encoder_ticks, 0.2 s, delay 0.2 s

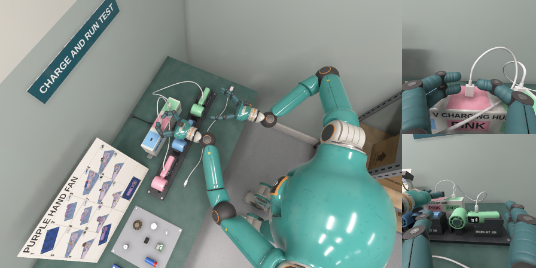R joints 30 78 -46 134 133 59 18, 511 -273 131, 99 11 1, 11 -99 0, 126, tips 0 -76 145, 12 74 146, -12 74 147. L joints 70 -2 -37 64 -52 -57 166, 712 -84 131, 100 3 -4, 3 -100 0, 24, tips 0 21 130, 12 -20 130, -12 -20 130. Torso joints 427. Base. Camera 381 189 1012, 15 -31 -94, -90 -44 1
2388,2931,1527,3571,3565,2720,2257,126,0,-76,145,12,74,146,-12,74,147,2839,2023,1623,2773,1460,1396,3940,24,0,21,130,12,-20,130,-12,-20,130,427,0,0,2048

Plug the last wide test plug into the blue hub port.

2388,2931,1527,3571,3564,2720,2257,102,0,-59,145,12,56,146,-12,56,146,2791,2025,1616,2879,1465,1351,3877,27,0,23,130,12,-21,130,-12,-21,130,427,0,0,2048
